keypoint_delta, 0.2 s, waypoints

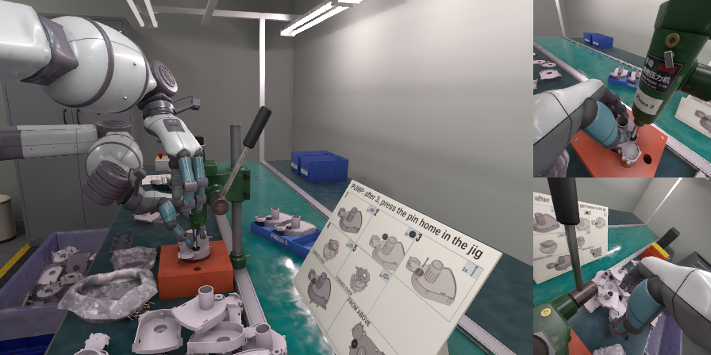R -165 204 678, -1 100 -1, 56 0 -83, 72, tips 21 12 154, 30 104 155, 6 104 155. L -190 364 847, 58 78 -23, -37 0 -93, 20, tips 22 -37 153, 34 -76 154, 9 -79 154. Base. Camera 1231, 0 23 97, 100 -1 0

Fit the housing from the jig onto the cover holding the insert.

R500500500498500504503500496t500500500i500500500m500500500 L488500504505500515494500486t501484495i499508498m500508497 B500500500
